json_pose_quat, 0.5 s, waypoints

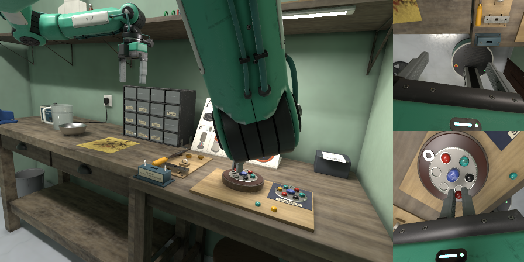R 608 -108 74, 0 0 -100, -50 -87 0, 13. L 476 278 329, 0 0 -100, 0 -100 0, 110. Base. Camera 5 -398 318, 77 60 -20, 62 -78 7
{"right": {"position": [0.608, -0.108, 0.074], "rotation": [0.001, 0.966, -0.257, 0.002], "gripper": 0.013}, "left": {"position": [0.476, 0.278, 0.329], "rotation": [0.001, 1.000, 0.000, -0.001], "gripper": 0.110}, "base": [0.000, 0.000, 0.000]}

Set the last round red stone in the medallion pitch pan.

{"right": {"position": [0.607, -0.110, 0.056], "rotation": [0.001, 0.967, -0.256, 0.002], "gripper": 0.000}, "left": {"position": [0.477, 0.278, 0.328]}}
